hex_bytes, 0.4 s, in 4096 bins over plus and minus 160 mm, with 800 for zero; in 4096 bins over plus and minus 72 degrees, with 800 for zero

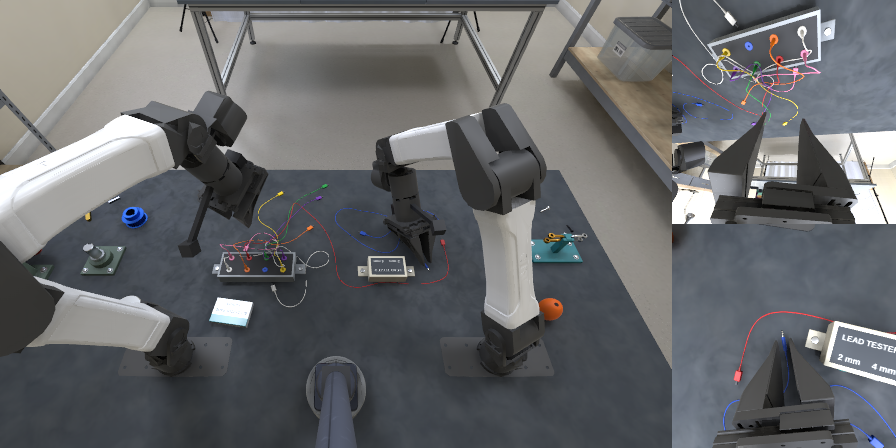R 196 615 344, 23 83 -50, -91 0 -42, 15. L -195 510 375, 15 94 30, -90 0 43, 45. Head 0 54. Camera 635, 0 81 58, 100 0 0

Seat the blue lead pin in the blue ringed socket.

7DE7F984A803807809FFF800800800800800800679800800
